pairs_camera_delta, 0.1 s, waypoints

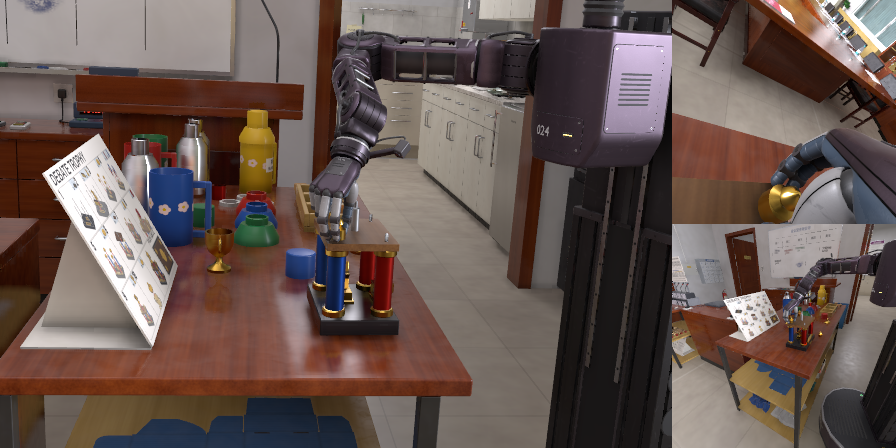R 3 12 1300, -5 97 24, -46 19 -86, 27, tips 12 19 104, 20 59 105, 5 59 105, -8 34 50, -18 33 45. Base. Camera 1245, 5 -97 -23

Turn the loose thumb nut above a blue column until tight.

position x=+1 y=-1 z=-1 rotation rx=+1.1 ry=-26.9 rz=-6.0 grip=+1 thumb thumb_x=+0 thumb_y=-1 thumb_z=+0 index index_x=+0 index_y=+0 index_z=+0 middle middle_x=+0 middle_y=+0 middle_z=+0 ring ring_x=+0 ring_y=-1 ring_z=+2 little little_x=+0 little_y=+0 little_z=+3 | base forward=+0 left=+1 turn_left=+0.0
